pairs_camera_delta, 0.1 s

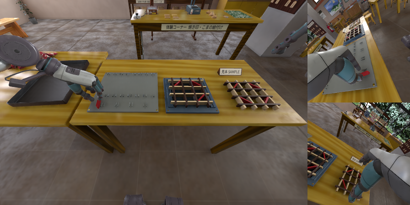R 465 -143 340, 0 61 79, 4 -79 61, 119, tips 21 -14 152, 30 130 154, 6 130 155. L -278 -24 487, 1 61 80, -97 21 -15, 3, tips 21 -41 153, 24 -75 155, 9 -54 93. Base. Head 3 52. Camera 421, 0 -61 -79

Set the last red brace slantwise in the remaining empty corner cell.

R: position x=+0 y=+0 z=+0 thumb thumb_x=+0 thumb_y=+0 thumb_z=+0 index index_x=+0 index_y=+0 index_z=+0 middle middle_x=+0 middle_y=+0 middle_z=+0 | L: position x=+0 y=+2 z=+5 rotation rx=+0.0 ry=+0.0 rz=+0.1 grip=+1 thumb thumb_x=+0 thumb_y=+0 thumb_z=+0 index index_x=+0 index_y=+0 index_z=+0 middle middle_x=+0 middle_y=+0 middle_z=+0 | base forward=+0 left=+0 turn_left=+0.0
